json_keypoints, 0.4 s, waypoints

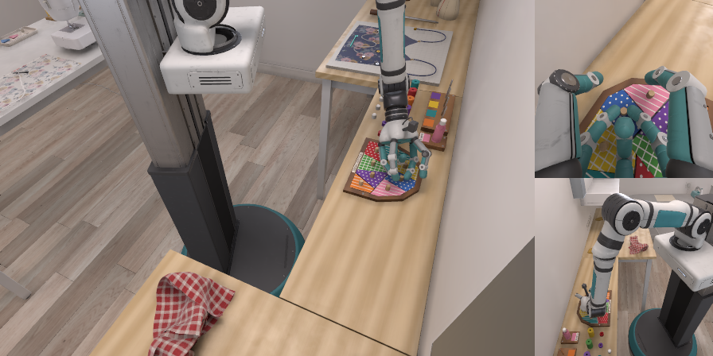R 554 -104 31, 11 -73 -67, -66 45 -60, 46, tips 0 -59 146, 57 -18 147, 8 10 147, 13 -17 93, -12 -5 147. Base. Camera 298 -751 714, -12 67 -73, 99 10 -8
{"arm": {"points": [540.4, -15.7, 111.0, 575.5, -118.5, 50.3, 531.9, -89.1, 10.9], "thumb": [0.0, -58.8, 146.4], "index": [56.6, -18.3, 146.5], "middle": [7.8, 10.0, 147.3], "ring": [12.7, -16.8, 92.7], "little": [-12.1, -4.8, 147.5]}, "base": [0.0, 0.0, 0.000]}

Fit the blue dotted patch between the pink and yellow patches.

{"arm": {"points": [540.6, -15.7, 111.0, 577.3, -119.7, 51.8, 530.3, -88.0, 9.4], "thumb": [0.0, -59.0, 146.4], "index": [55.9, -18.8, 146.7], "middle": [11.9, 16.4, 147.1], "ring": [12.7, -16.7, 92.6], "little": [-19.2, -7.1, 147.4]}, "base": [-0.2, 0.0, 0.000]}
